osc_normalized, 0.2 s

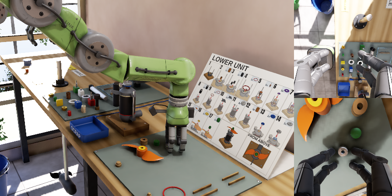R 617 -200 15, 0 0 -100, 50 86 0, 35, tips 19 -25 147, 18 26 146, -18 22 146, -18 -22 146. L 405 467 245, 0 0 -100, 100 0 0, 63, tips 18 40 147, 18 -39 147, -18 -39 147, -18 39 147. Base. Camera 20 -906 555, 52 77 -38, 84 -55 4

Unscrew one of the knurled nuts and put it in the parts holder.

[0.004, 0.006, 0.107, -0.001, 0.002, 0.014, 0.50, 0.000, 0.000, 0.000, 0.000, 0.000, 0.000, 0.000, 0.000, 0.000, 0.000, 0.000, 0.000, 0.000, 0.000, 0.000, 0.000, 0.000, 0.000, -0.02, 0.000, 0.000, 0.000, 0.000, 0.000, 0.000, 0.000, 0.000, 0.000, 0.000, 0.000, 0.000, 0.000, 0.000, 0.000]
